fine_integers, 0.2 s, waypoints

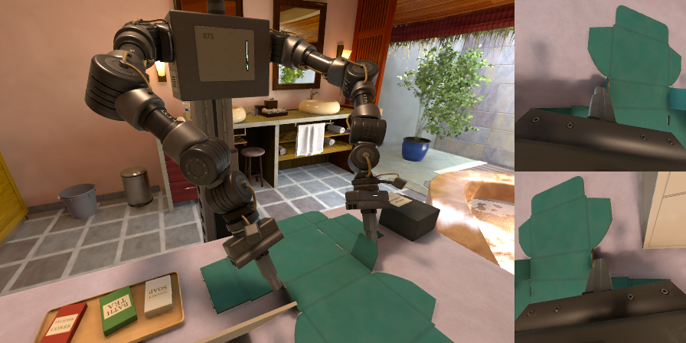R 693 -144 62, 49 23 -84, 11 -97 -20, 0. L 696 149 63, 49 -24 -84, -12 -97 20, 0. Base. Camera 983 -332 455, -82 43 -39, 47 88 -1
69285,-14407,6215,-28121,-767,-7584,0,69577,14927,6330,28089,-964,7563,0,0,0,0

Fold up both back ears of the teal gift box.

69350,-9953,4810,-27756,-910,-7468,49,69519,10536,4895,27714,-1094,7440,0,20,0,6
